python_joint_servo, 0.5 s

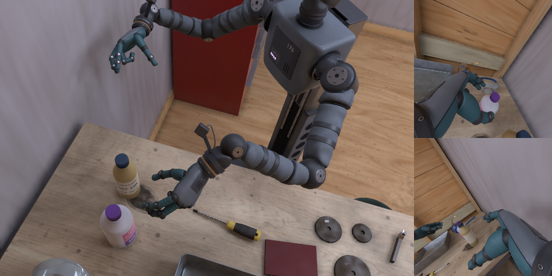R joints 26 36 8 94 -89 64 -154, 522 -194 1126, 12 94 -31, 98 -7 16, 96, tips 15 -12 123, 24 105 124, 6 106 125, -10 40 66, -22 39 60. L joints 53 39 -31 95 23 -67 102, 648 224 1137, 68 -50 -53, -60 -80 -2, 64, tips 15 -7 124, 24 -86 125, 6 -87 125, -10 -40 66, -21 -39 60. Torso joints 775. Camera 753 588 1932, -31 -46 -83, -88 47 6
right.servo_j([0.459, 0.625, 0.138, 1.643, -1.547, 1.124, -2.683])
right.gripper.move(0.096)
right.move_thumb(0.015, -0.012, 0.123)
right.move_index(0.024, 0.105, 0.124)
right.move_middle(0.006, 0.106, 0.125)
right.move_ring(-0.010, 0.040, 0.066)
right.move_little(-0.022, 0.039, 0.060)
left.servo_j([0.933, 0.677, -0.542, 1.653, 0.399, -1.164, 1.784])
left.gripper.move(0.064)
left.move_thumb(0.015, -0.007, 0.124)
left.move_index(0.024, -0.086, 0.125)
left.move_middle(0.006, -0.087, 0.125)
left.move_ring(-0.010, -0.040, 0.066)
left.move_little(-0.021, -0.039, 0.060)
torso.move(0.775)

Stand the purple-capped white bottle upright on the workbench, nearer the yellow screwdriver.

right.servo_j([0.456, 0.624, 0.140, 1.645, -1.546, 1.124, -2.685])
right.move_middle(0.005, 0.106, 0.125)
right.move_little(-0.021, 0.039, 0.060)
left.servo_j([1.004, 0.555, -0.599, 1.365, 0.332, -1.055, 1.751])
